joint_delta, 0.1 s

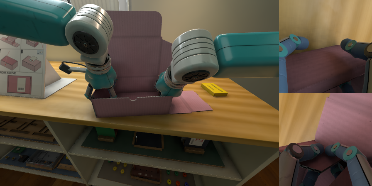R joints 62 34 -74 111 21 -86 -67, 501 -90 25, 68 2 -73, -68 40 -62, 8, tips 0 -12 123, 8 0 123, 0 9 123, -5 0 122. L joints 79 36 -84 107 50 -88 -39, 489 125 35, 46 18 -87, 54 72 43, 55, tips 0 36 123, 39 0 123, 0 -33 123, -24 0 123. Torso joints 350. Base. Head 0 31. Camera 168 0 224, 86 0 -52, 0 -100 0

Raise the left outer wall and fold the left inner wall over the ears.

R499497494494494499500492t500513493i482500488m500481488r518500488 L503489489489484490504501t500500500i500500500m500499500r504500500 B500500500 E501500
